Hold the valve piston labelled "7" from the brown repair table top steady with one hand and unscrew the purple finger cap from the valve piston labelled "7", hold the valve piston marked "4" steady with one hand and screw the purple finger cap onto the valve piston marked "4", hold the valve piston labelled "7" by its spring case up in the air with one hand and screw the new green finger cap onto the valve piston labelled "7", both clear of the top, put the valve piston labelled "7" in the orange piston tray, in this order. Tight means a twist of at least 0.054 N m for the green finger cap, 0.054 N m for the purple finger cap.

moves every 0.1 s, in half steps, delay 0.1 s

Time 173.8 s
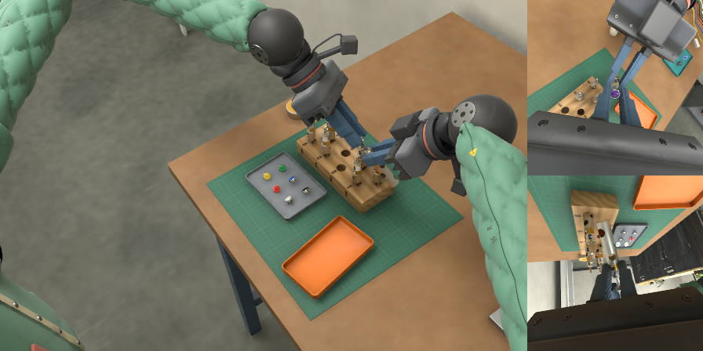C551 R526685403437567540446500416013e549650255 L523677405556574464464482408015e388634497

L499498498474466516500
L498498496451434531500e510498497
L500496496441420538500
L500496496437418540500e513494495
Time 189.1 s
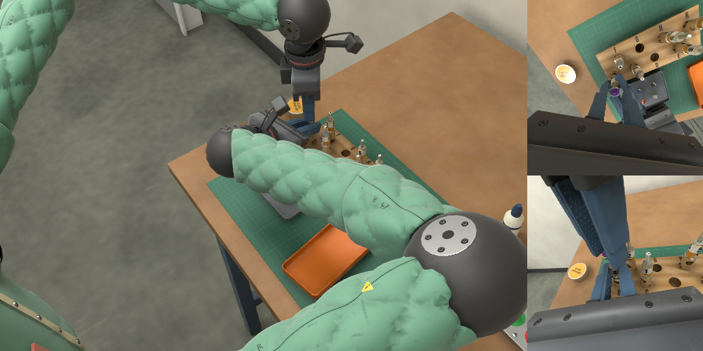C551 R505701439565542563569500428013e534623311 L503691438500600500499500400022e391632496

L501500497500392500500
L499496498500390500500e507492496
L499496498500392500500
L498496496502390499500e508496498
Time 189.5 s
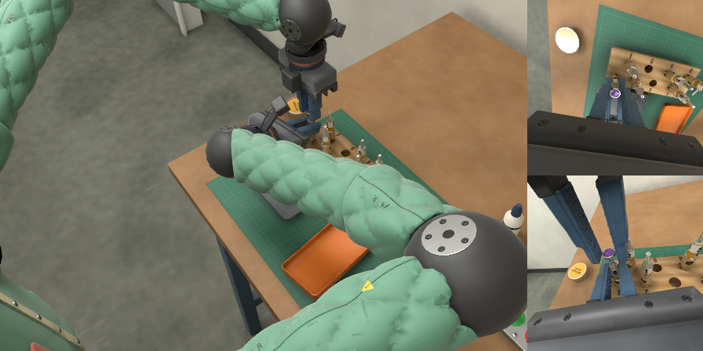C551 R505701439565542563569500428013e534623311 L503692438500600500571500430022e391630496

L498496496502390499500e507490496
L499496498500388500500
L499498498500388500500e507492496
L499496498500390500500
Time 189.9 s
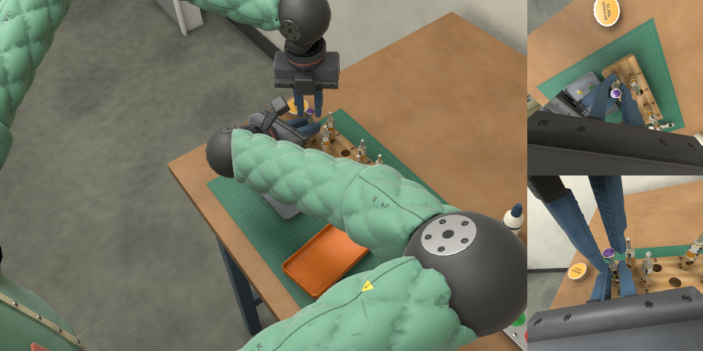C551 R505701439565542563569500428013e534623311 L503692438500600500600500506022e391627495

L498496496500392500500e509490495
L498498496500390500500
L501496497502392499500
L501496497502390499500e509490495
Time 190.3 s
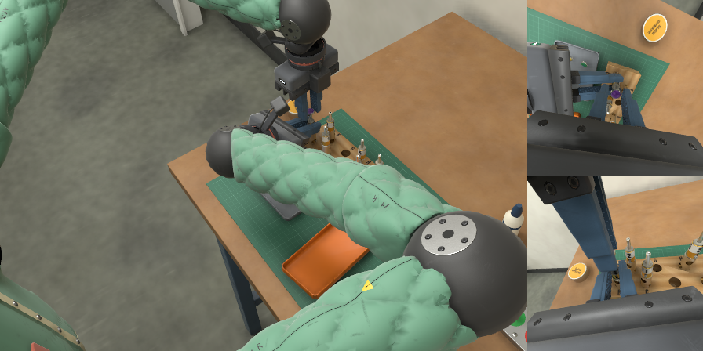C551 R505701439565542563569500428013e534623311 L503692438500600500563500578022e391625494

L499496498500390500500
L498496496500388500500e509490495
L498498496500388500500
L500496496500392500500e509488495
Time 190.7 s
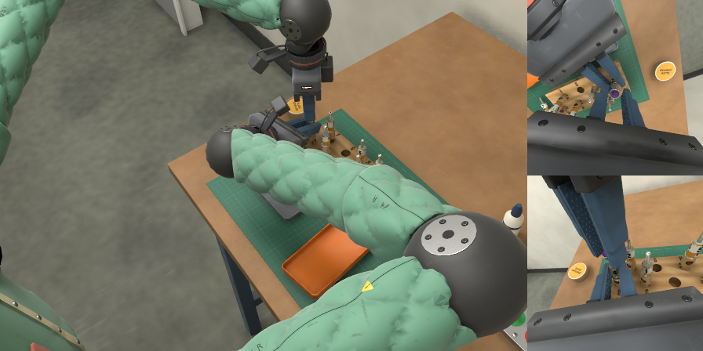C551 R505701439565542563569500428013e534623311 L503692438500600500484500599022e391621494

L499496498500390500500
L499496498502390499500e508486494
L499496498502388499500
L498496496500390500500e508486494
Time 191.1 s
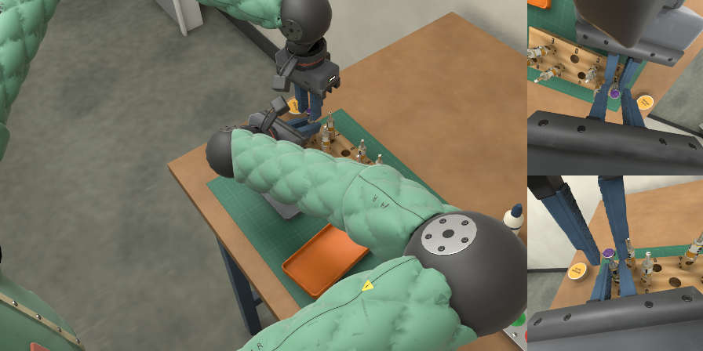C551 R505701439565542563569500428013e534623311 L503692438500600501417499555022e391617492

L498498496499390498500
L499496498502390499500e510486493
L499496498502390499500
L501496497500396500500e511484492
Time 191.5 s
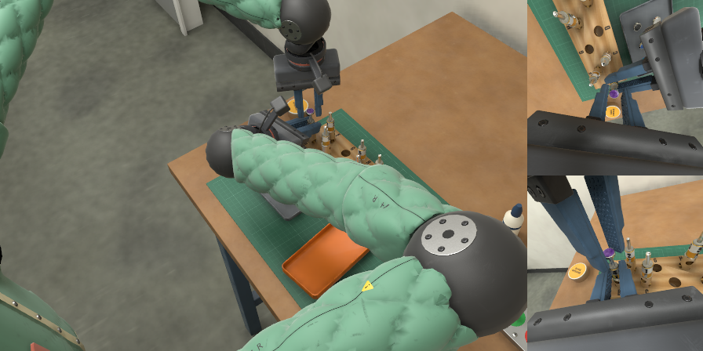C551 R505701439565542563569500428013e534623311 L503692438500600501403500476022e391613491

L500496496500434500500
L498496496
hold
L499496498500500500493
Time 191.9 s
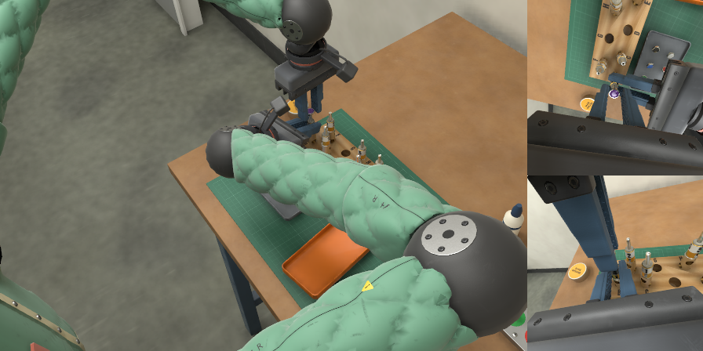C551 R505701439565542563569500428013e534623311 L503692438499600500420500440022e391611490

hold
L499496498500500500493
L498498496500502500494
hold
